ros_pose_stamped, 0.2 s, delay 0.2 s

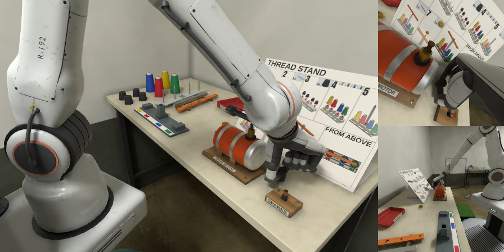R 435 -376 14, 0 -1 -100, 93 -36 1, 11, tips 23 43 154, 25 86 157, 9 64 89, -14 61 79, -31 59 72. Base. Camera -113 -430 431, 75 48 -46, 54 -84 -1
pose: {position: {x: 0.4348, y: -0.3763, z: 0.0143}, orientation: {x: 0.825, y: 0.565, z: -0.001, w: 0.004}}
gripper: {position: 0.0107}
thumb: {thumb_x: 0.0230, thumb_y: 0.0429, thumb_z: 0.1543}
index: {index_x: 0.0250, index_y: 0.0859, index_z: 0.1570}
middle: {middle_x: 0.0094, middle_y: 0.0640, middle_z: 0.0887}
ring: {ring_x: -0.0143, ring_y: 0.0611, ring_z: 0.0793}
little: {little_x: -0.0313, little_y: 0.0591, little_z: 0.0723}
base: {forward: 0.0000, left: 0.0000, turn_left: 0.000}

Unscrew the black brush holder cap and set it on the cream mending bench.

pose: {position: {x: 0.4352, y: -0.3760, z: 0.0121}, orientation: {x: 0.825, y: 0.565, z: -0.001, w: 0.004}}
gripper: {position: 0.0000}
thumb: {thumb_x: 0.0246, thumb_y: 0.0506, thumb_z: 0.1521}
index: {index_x: 0.0262, index_y: 0.0777, index_z: 0.1535}
middle: {middle_x: 0.0094, middle_y: 0.0641, middle_z: 0.0886}
ring: {ring_x: -0.0148, ring_y: 0.0609, ring_z: 0.0797}
little: {little_x: -0.0303, little_y: 0.0591, little_z: 0.0730}
